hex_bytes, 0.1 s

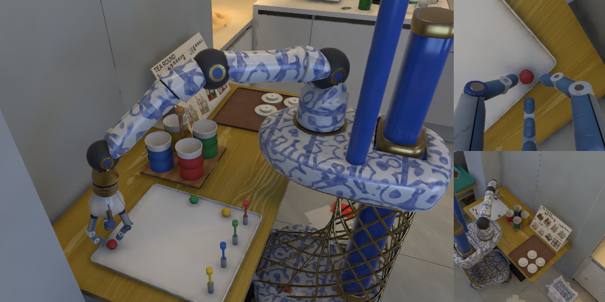R -329 769 660, -13 99 -9, -98 -12 15, 39, tips 0 -27 147, 24 14 147, -24 14 146. Base. Camera 1558, -1 60 80, 100 1 0

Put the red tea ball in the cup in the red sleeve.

80A7E4844800800800BA2800800800800800800800800800800800800
